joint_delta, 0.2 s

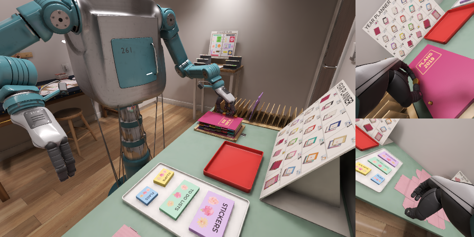R joints -16 64 10 123 46 -60 29, 395 -403 164, 0 0 -100, 100 0 0, 33, tips 15 23 124, 21 71 125, 4 71 125. L joints -3 32 -12 116 13 -67 29, 407 286 53, -1 -1 -100, -100 -6 1, 5, tips 17 -33 106, 19 -60 108, 6 -45 63. Torso joints 387. Base. Camera 794 -447 427, -63 65 -44, 72 69 -2

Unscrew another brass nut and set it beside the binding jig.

R504500496498500500500501t500500500i500500500m500500500 L516337509495241349689495t501493496i501510495m500500500 B500500500
